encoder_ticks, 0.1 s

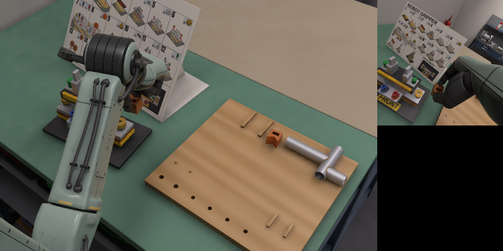R joints -6 8 115 2 -84 16, 610 92 178, 3 20 -98, 99 -11 1, 7, tips 20 39 148, 21 75 150, 9 54 76, -13 52 67. Torso joints 807. Base. Camera 15 -265 819, 64 25 -73, 36 -93 -1
1982,2138,3358,2068,1093,2235,7,20,39,148,21,75,150,9,54,76,-13,52,67,807,0,0,2048

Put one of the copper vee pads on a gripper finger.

2002,2164,3349,2150,1066,2138,0,21,50,146,23,64,147,8,53,77,-13,52,68,807,0,0,2048
